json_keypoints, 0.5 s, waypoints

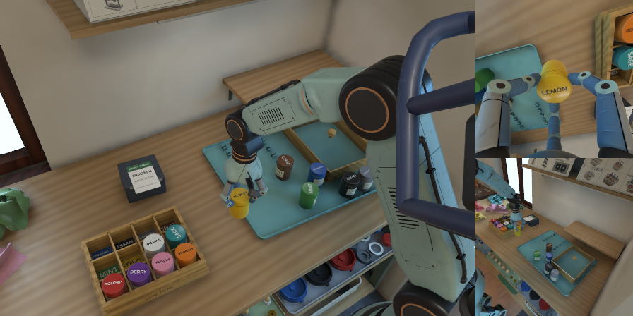R 479 11 169, 0 0 -100, 84 54 0, 46, tips 0 -30 146, 27 17 146, -26 16 146. Base. Camera 15 490 974, 50 -50 -71, -66 -75 5
{"arm": {"points": [479.1, 11.2, 289.1, 451.5, -7.0, 169.1, 507.1, 28.7, 169.1], "thumb": [0.0, -30.5, 145.9], "index": [27.2, 16.7, 146.0], "middle": [-26.3, 16.1, 145.8]}, "base": [0.0, 0.0, 0.000]}

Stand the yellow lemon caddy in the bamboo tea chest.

{"arm": {"points": [539.2, 204.2, 290.0, 518.0, 190.6, 169.9, 561.3, 218.4, 170.1], "thumb": [0.0, -0.5, 131.8], "index": [-9.3, -5.2, 122.8], "middle": [9.3, -6.1, 123.2]}}
